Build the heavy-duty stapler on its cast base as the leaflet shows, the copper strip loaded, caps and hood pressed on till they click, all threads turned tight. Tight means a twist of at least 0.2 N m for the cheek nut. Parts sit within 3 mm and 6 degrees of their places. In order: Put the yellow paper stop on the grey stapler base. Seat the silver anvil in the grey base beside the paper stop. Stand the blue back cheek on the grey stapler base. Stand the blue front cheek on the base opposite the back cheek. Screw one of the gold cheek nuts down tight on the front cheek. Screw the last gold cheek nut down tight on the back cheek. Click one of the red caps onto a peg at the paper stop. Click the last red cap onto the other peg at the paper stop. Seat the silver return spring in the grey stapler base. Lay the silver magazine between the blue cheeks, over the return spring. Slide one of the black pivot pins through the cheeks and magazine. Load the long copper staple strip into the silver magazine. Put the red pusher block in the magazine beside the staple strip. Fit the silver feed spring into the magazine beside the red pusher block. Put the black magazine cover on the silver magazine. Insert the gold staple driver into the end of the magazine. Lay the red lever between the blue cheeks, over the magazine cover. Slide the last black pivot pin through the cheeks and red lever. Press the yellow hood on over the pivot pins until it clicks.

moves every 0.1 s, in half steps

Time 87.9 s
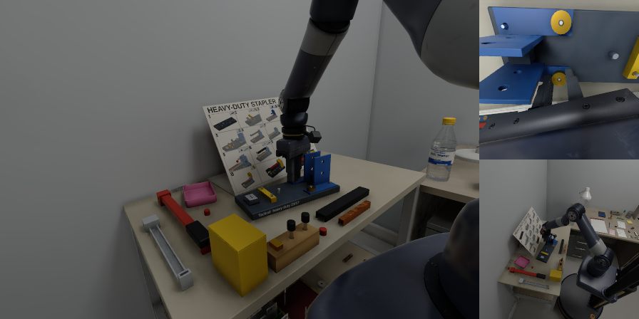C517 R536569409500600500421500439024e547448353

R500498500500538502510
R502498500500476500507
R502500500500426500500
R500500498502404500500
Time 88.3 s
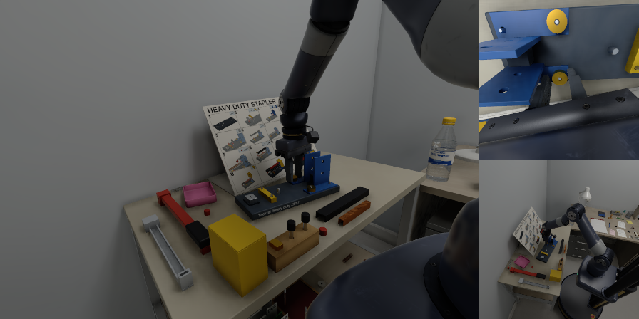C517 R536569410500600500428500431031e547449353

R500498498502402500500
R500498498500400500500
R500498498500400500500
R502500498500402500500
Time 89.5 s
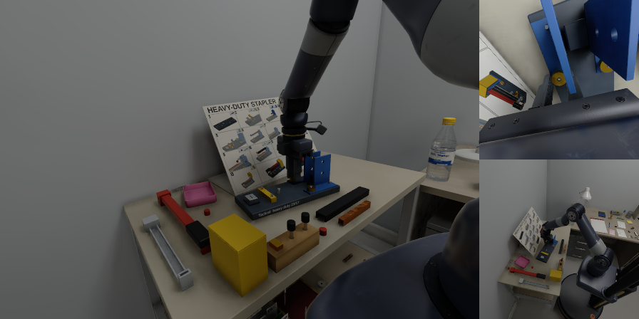C517 R536569410500600501531501405023e547448353

R502498498500610500500
R502498498500610500500
R502498498500612500500
R502498498500610500500
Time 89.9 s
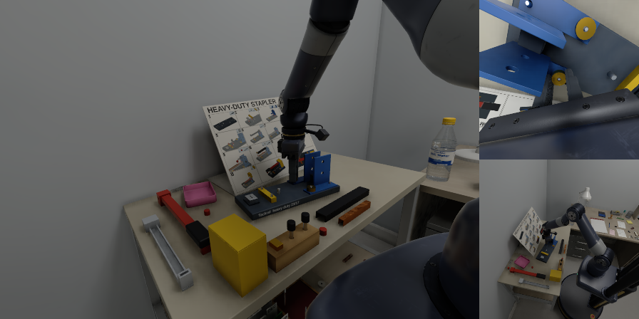C517 R536569410500600501450501413023e547448353

R502498500500604500500
R502498500500576500500
R502498500500544500500
R502498500500520500500
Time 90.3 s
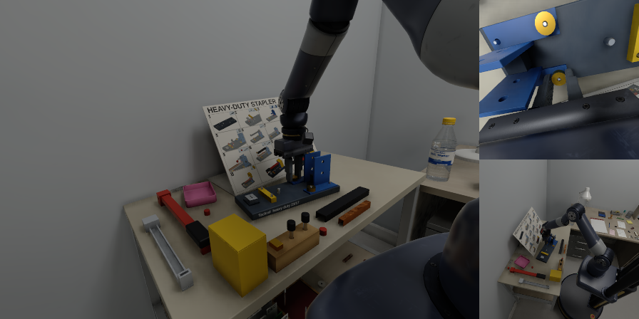C517 R536569410500600500411500454023e547448353

hold
hold
R502498500500456500510
R502498500500414500507
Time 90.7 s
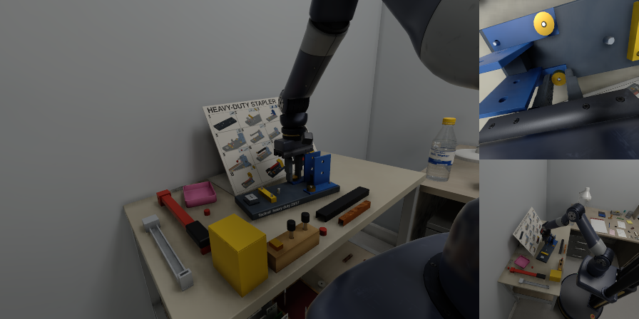C517 R536569410500600500416500446024e547448353

R502498498500400500500
R500500498500400502500
R500500498500400502500
R500500498500400500500
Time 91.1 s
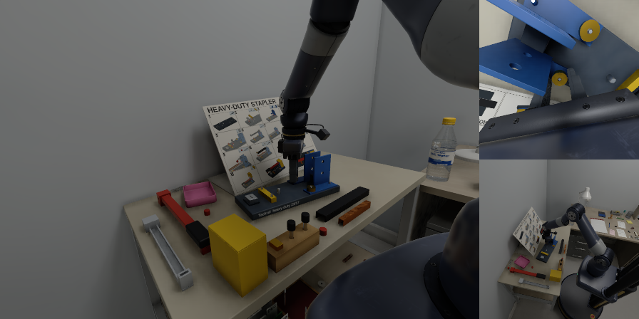C517 R536569410500600500466500406030e547449353

R500498498502400500500
R500498498502400500500
R502498498500400500500
R502498498500410500470
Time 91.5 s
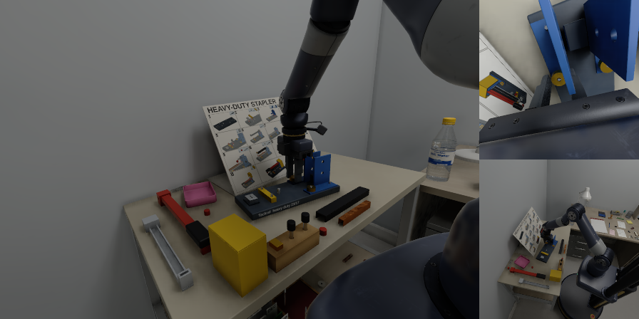C517 R536569410500600501549501413030e547448353

R500498498500456500500
R500498498500508500500
R500500498500558500500
R500500498500594500500
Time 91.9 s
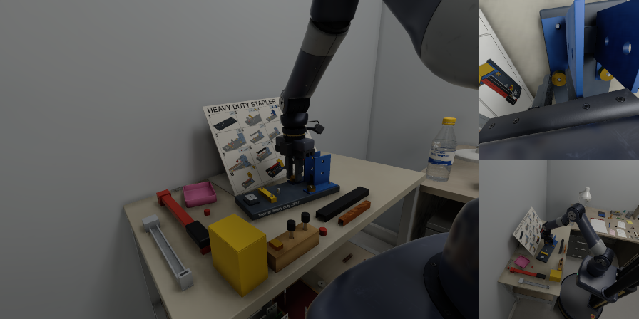C517 R536569410500600501550501413024e547448353

R500500498500608500500
R500500498500612500500
R500500498500612502500
R500498500500610502500
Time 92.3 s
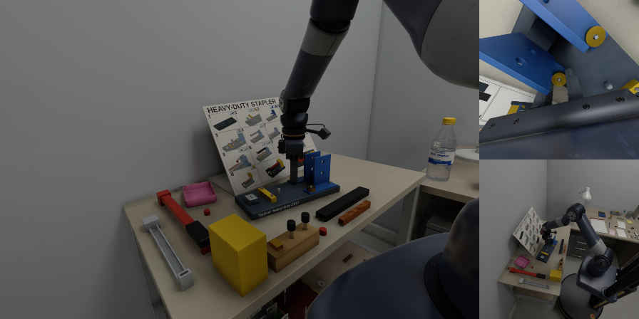C517 R537569410500600501469501405024e547448353

R500498500500610500500
R500498500500604500500
R500498500500574500500
R500498500500536500510
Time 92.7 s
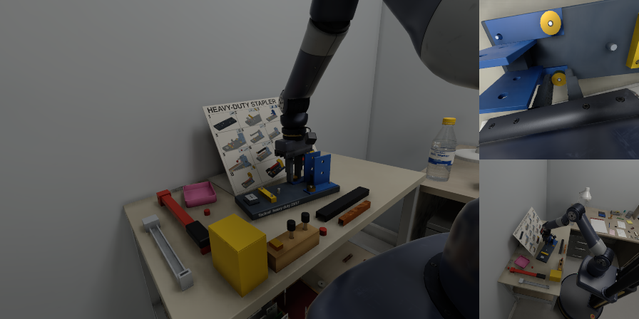C517 R536569409500600501414501449023e547448353

R500498500500478502507
R502500500500428500500
R502500498500404500500
R500498498500400500500
